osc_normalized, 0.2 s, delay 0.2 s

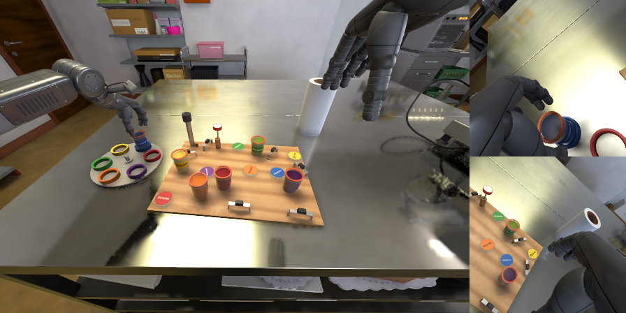R 421 -168 327, 0 0 -100, 100 0 0, 96, tips 15 -12 123, 21 106 124, 4 106 125, -13 107 122, -28 104 102. L 692 350 110, 1 1 -100, -100 2 -1, 61, tips 15 -9 124, 24 -84 125, 6 -84 125, -10 -41 64, -21 -39 58. Base. Head 0 30. Camera 172 1 416, 76 0 -65, 0 -100 0

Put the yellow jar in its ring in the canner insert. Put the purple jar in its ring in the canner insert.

[0.000, 0.000, 0.000, 0.000, 0.000, 0.000, -1.00, 0.000, 0.000, 0.000, 0.000, 0.000, 0.000, 0.000, 0.000, 0.000, 0.000, 0.000, 0.000, 0.000, 0.000, 0.000, -0.154, -0.250, -0.008, -0.011, 0.009, -0.055, -0.26, 0.000, 0.000, 0.000, 0.000, 0.000, 0.000, 0.000, 0.000, 0.000, 0.000, 0.007, 0.005, 0.000, 0.000, 0.000, 0.000, 0.000, 0.000, 0.000, 0.000]
